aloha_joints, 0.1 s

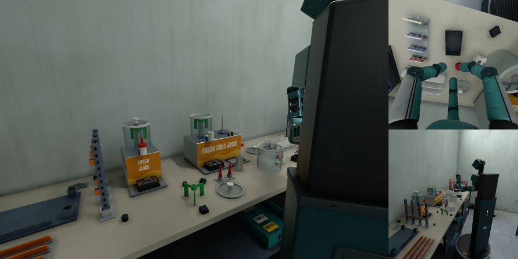R joints 0 64 75 -34 -111 -139, 645 -55 166, 4 5 -100, -49 87 2, 31, tips 0 -24 152, 20 12 152, -21 12 153. Torso joints 489. Base. Camera -463 189 452, 92 32 -24, 32 -95 -4
[0.009, 1.117, 1.302, -0.592, -1.934, -2.420, 0.21, 0.000, -0.024, 0.152, 0.020, 0.012, 0.152, -0.021, 0.012, 0.153, 0.489, 0.000, 0.000, 0.000]

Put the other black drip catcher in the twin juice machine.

[-0.007, 1.038, 1.323, -0.687, -1.951, -2.306, 0.21, 0.000, -0.024, 0.153, 0.020, 0.012, 0.152, -0.020, 0.012, 0.153, 0.489, 0.000, 0.000, 0.000]
